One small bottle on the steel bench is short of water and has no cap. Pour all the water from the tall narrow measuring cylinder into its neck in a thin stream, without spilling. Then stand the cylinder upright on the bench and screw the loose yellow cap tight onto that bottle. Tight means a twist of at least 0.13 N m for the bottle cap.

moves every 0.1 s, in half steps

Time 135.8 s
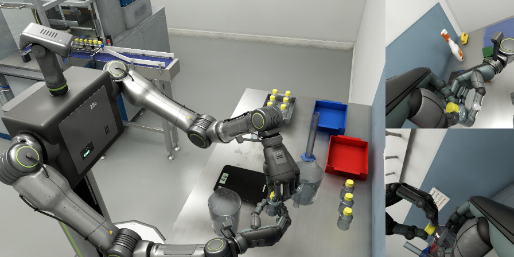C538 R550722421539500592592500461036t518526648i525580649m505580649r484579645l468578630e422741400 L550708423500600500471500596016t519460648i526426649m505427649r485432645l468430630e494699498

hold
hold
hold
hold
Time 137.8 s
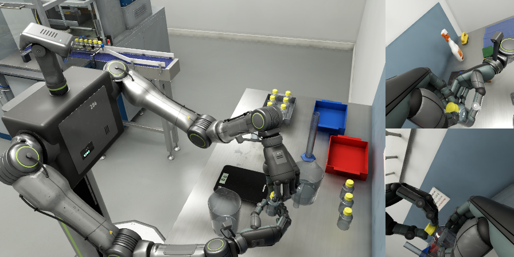C538 R550722421539500592592500461036t518526648i525580649m505580649r484579645l468578630e422741400 L550708423500600500471500596016t519460648i526426649m505427649r485432645l468430630e494699498

hold
hold
hold
hold
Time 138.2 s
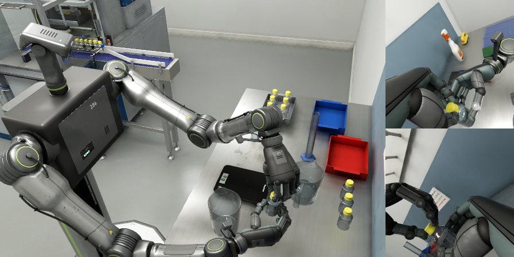C538 R550722421539500592592500461036t518526648i525580649m505580649r484579645l468578630e422741400 L550708423500600500471500596016t519460648i526426649m505427649r485432645l468430630e494699498

hold
hold
hold
hold
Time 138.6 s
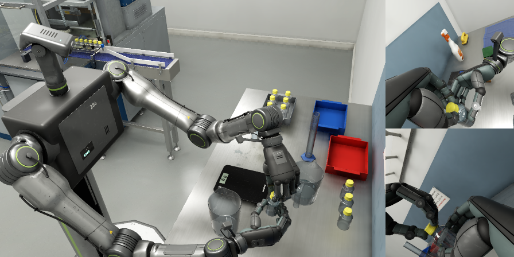C538 R550722421539500592592500461036t518526648i525580649m505580649r484579645l468578630e422741400 L550708423500600500471500596016t519460648i526426649m505427649r485432645l468430630e494699498

hold
hold
Lt495472489i498520492m501514493
hold
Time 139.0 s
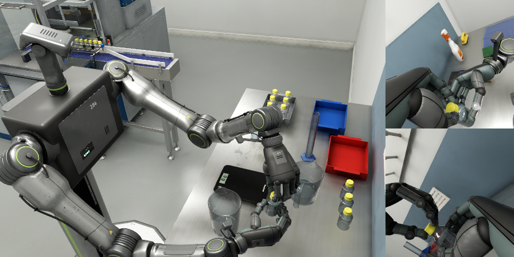C538 R550722421539500592592500461036t518526648i525580649m505580649r484579645l468578630e422741400 L550708423500600500471500596016t518460648i525426649m505427649r485432645l468430630e494699498

hold
hold
hold
Rt500514497i499493498m501497499r501498499
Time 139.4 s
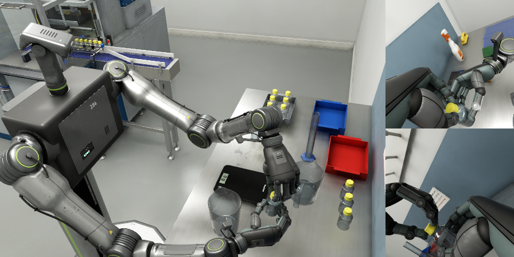C538 R550722421539500592592500461036t518526648i525580649m505580649r484579645l468578630e422741400 L550708423500600500471500596016t518461648i524426649m504427649r485432645l468430630e494699498

Rt500503500i500498500m500499500r500499500
Rt500499500i500501500m500501500r500501500
Rl500501500 Li500518493
Rt500499500i500501500m500501500r500502500l500502500 Lt504471489
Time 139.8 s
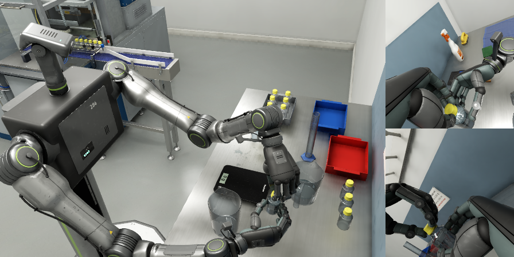C538 R550722421539500592592500461040t518524649i525583649m505581649r485579645l468578630e422741400 L550708423500600500471500596016t509461647i525429648m505426650r485432645l468430630e494699498

Rm500501500r500502500l500502500 Lt508471489i499515494m501516492
Rt500497500i500503500m500504500r500504500l500504500
Rt500495499i500508500m500508500r500509500l500510500 Lt509471489i498514495
Rt500493499i500511500m500511500r500513500l500516500
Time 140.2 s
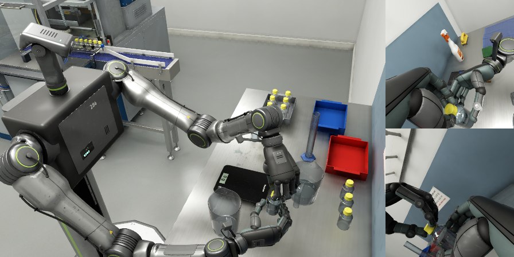C538 R550722421539500592592500461048t518521648i525587649m505586649r485585645l467584630e423741400 L550708423500600500471500596016t511461647i525429648m505426649r485432645l468430630e494699498

Rt500493500i500510500m500511500r500513500l500515500
Rt500496500 Lt508470488m501515493
Rm500503500
Rr501501500
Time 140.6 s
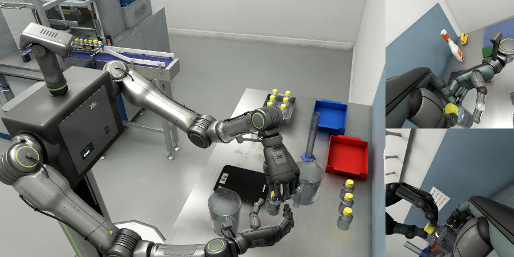C538 R550722421539500592592500461064t518515648i525597649m505597649r484597645l467599630e423740400 L550708423500600500471500596016t515461647i525428649m505426649r485432645l468430630e494699498

Lt505475491i499514495m501514494
Lt503481494i499512496m501512495
hold
Lt503480493
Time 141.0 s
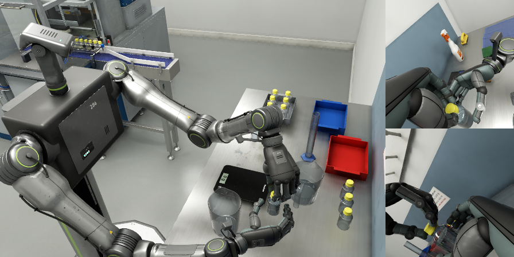C538 R550722421539500592592500461064t518515648i525597649m505597649r485597645l467599630e423740400 L550708423500600500471500596017t516462648i525428649m505427649r485432645l468430630e494699498

Lt503479493
hold
hold
hold
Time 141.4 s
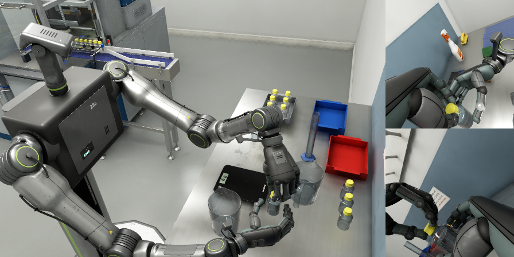C538 R550722421539500592592500461064t518515648i525597649m505597649r485597645l467599630e423740400 L550708423500600500471500596017t517462648i525428649m505427649r485432645l468430630e494699498

hold
R496496501
R496496499
hold
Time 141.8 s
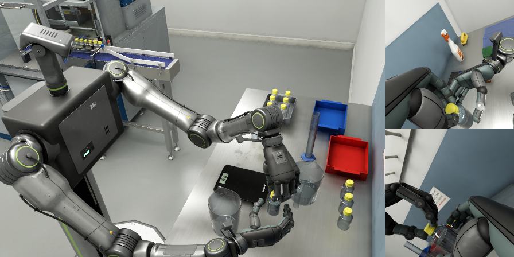C538 R550722421539500592592500461064t518515648i525597649m505597649r485597645l467599630e422741400 L550708423500600500471500596017t517462648i525428649m505427649r485432645l468430630e494699498

R496498501
hold
Lt504478493m500510496
hold
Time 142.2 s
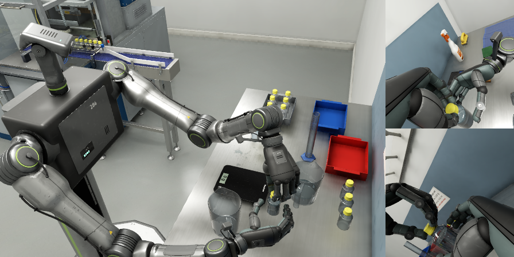C538 R549722421539500592592500461064t518515648i525597649m505597649r485597645l467599630e422741400 L550708423500600500471500596017t517462648i525427649m505427649r485432645l468430630e494699498

hold
hold
hold
hold
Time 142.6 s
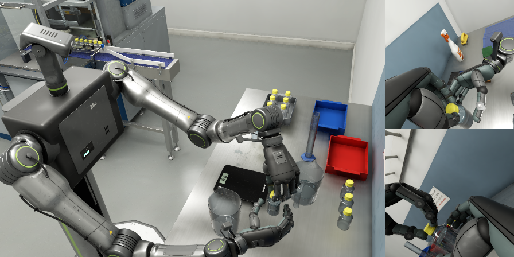C538 R549722421539500592592500461064t518515648i525597649m505597649r485597645l467599630e422741400 L550708423500600500471500596016t519462648i525427649m505428648r485432645l468430630e494699498

hold
hold
R490494488t500499500i500501500m500501500r500501500l500502500 L496500516t501478493
R483490469m500502500 L496504532500498500500
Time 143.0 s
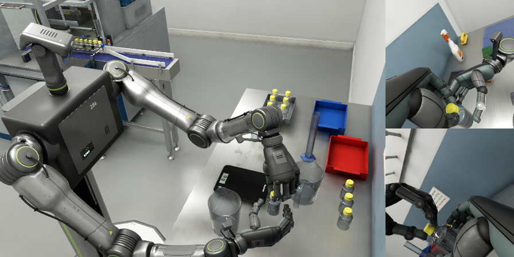C538 R549722421539500592592500461064t518515648i525597649m505597649r485598645l467600630e422741400 L550708424500600500471500596016t519462648i525427649m505428648r485432645l468430630e494699498

R471484440t500497500i500503500m500503500r500503500l500503500 L495512566500494500500
R462480417t500499500i500501500m500501500r500501500l500501500 L494518597500490500500
R456476400t500496500i500504500m500504500r500504500l500503500 L491528631500486500500
R453476399t500499500i500501500m500501500r500501500l500501500 L489532655500484500500t501475491i499514495m501510496
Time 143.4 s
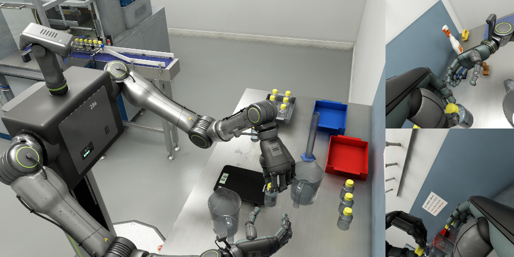C538 R544719409539500592592500461069t518512648i525599649m505600649r485600645l467603630e418740391 L549711437501600499467501594016t519462648i525427649m505428648r485432645l468430630e494708508

R459480414t500496500i500504500m500504500r500504500l501501500 L486536668501482502500t502472489i499516494m501511495
R470484436l500502500 L485538672501482502500t502469487i498517493m501512494
R482490464t500497500 L486538674501482502500t503469488
L487538676502482501500
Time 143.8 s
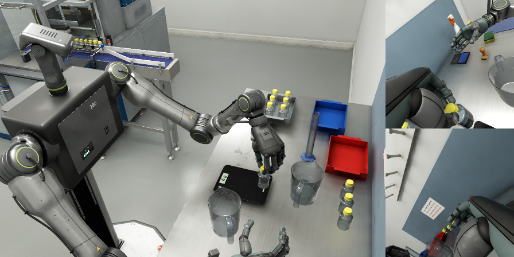C538 R539717396539500592592500461077t518509648i525603649m505603649r485604645l467606630e414739381 L547717464501600499457502590016t518461648i524427649m505428649r485432645l468430630e494721531

L487538676502482501500
L487538676502484501500
L486538674
L487538672
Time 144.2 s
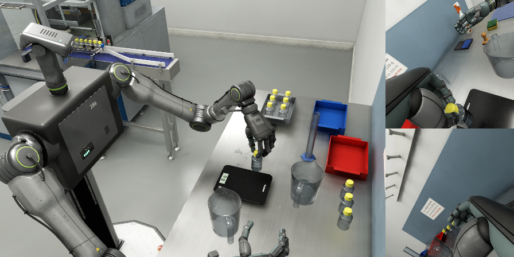C538 R539717396539500592592500461077t518508648i525603649m505604649r485604645l467606630e414739381 L546724492501600499449501586016t518461648i524427649m505428648r485432645l468430630e490726560

L487538672501500502500t502472489i500516494m501511495
L487538670501504502500t502471489i500517494m501512495
L486540666501510502500t501478493i500513496m501510496
L485542656501512502500t501478492
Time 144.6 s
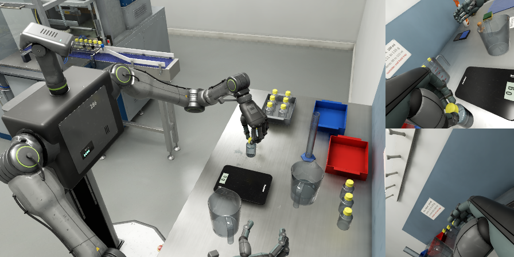C538 R539717396539500592592500461077t518508648i525603649m505604649r485604645l467606630e414739381 L544730520501600500451501587016t518461648i525427649m505428649r485432645l468430630e482723592

L486546637501516502500t501474490i498515494m501511495
L487550611500516500500t502471489i498517494m501512495
L491550579500516500500t502469488i499518493
R497498497 L493548550500514500500
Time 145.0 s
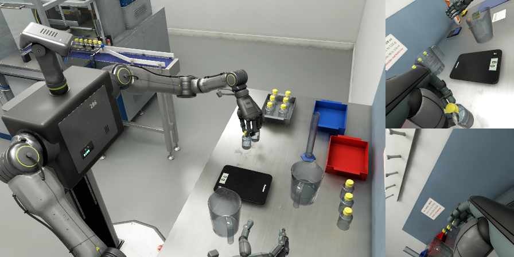C538 R539717396539500592592500461077t518508648i525603649m505604649r485604645l467606630e414738381 L542739540500600499459501591016t518461648i525427649m505427649r485432645l468430630e472717612

L495536526t502473490i499516494
L495526512t501480493i498512495m500510495
L497514503
L496508499502500499500i499512496
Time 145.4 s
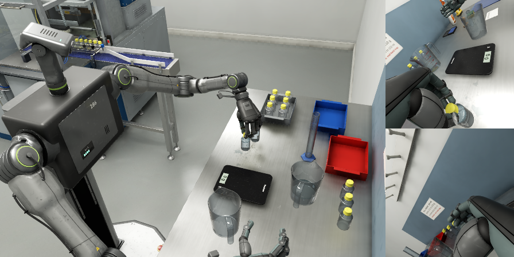C538 R539717396539500592592500461077t518508648i525603649m505604649r485604645l467606630e414738381 L542744544500600499462501593016t518462648i525427648m505428649r485432645l468430630e469718614

Lt501479493
hold
hold
hold
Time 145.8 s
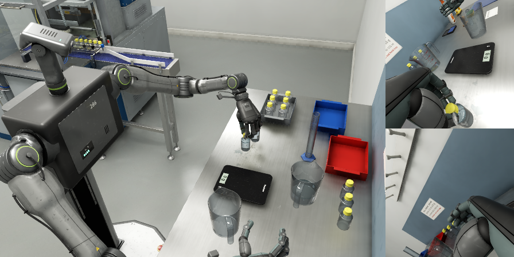C538 R539716396539500592592500461077t518508648i525603649m505604649r485604645l467606630e414738381 L542745544500600500462500593016t518462648i525427648m504428648r485432645l468430630e469718613

hold
hold
R497498497 L497500497
hold
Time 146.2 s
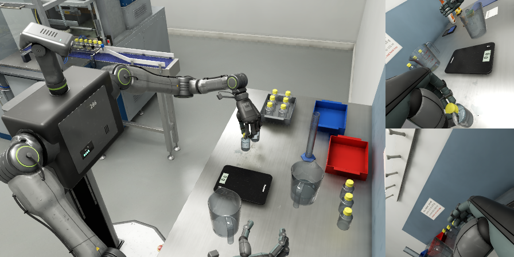C538 R539717396539500592592500461077t518508648i525603649m505604649r485604645l467606630e414738381 L542745544500600500462500593016t518462648i525427648m504428648r485432645l468430630e469718613

hold
Lt502475491i498514495m501510496
Lt502472490i498515495m501511496
Lt503469488i499517494m501512495
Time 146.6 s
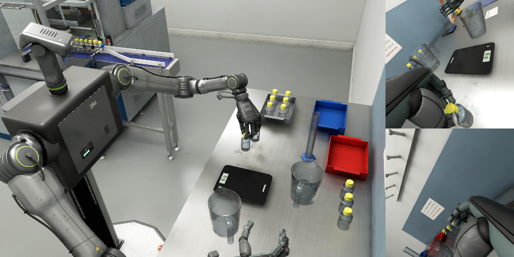C538 R539717395539500592592500461077t518508648i525603649m505604649r485604645l467606630e414738380 L542745544500600500462500593016t518461648i524427648m504428648r485432645l468430630e469719613

R496498499
L498500499
hold
hold
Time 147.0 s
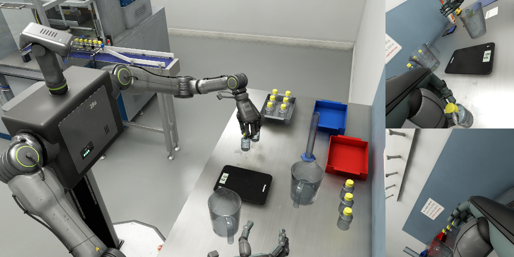C538 R539717395539500592592500461077t518508648i525603649m505604649r485604645l467606630e414738380 L542745544500600500462500593016t518461648i525427649m504427649r485432645l468430630e469719613

R498498499
hold
hold
hold
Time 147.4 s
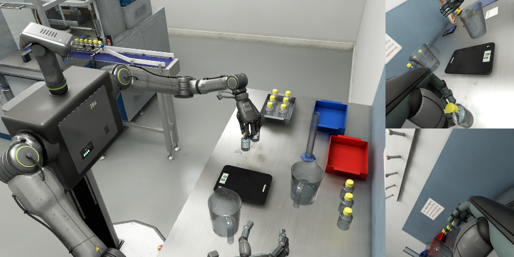C538 R539717395539500592592500461077t518508648i525603649m505604649r485604645l467606630e414738380 L542745544500600500462500593016t518461648i525427649m504427649r485432645l468430630e469719613

hold
hold
hold
hold
